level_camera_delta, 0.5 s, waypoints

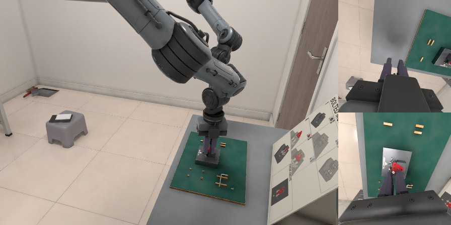R 158 559 738, 0 100 0, 100 0 5, 12. L 204 507 985, 0 100 0, -22 0 -98, 20. Base. Camera 629, 2 49 87, 100 -3 0

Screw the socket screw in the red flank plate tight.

R500503500500500500500 L499500500500500500500
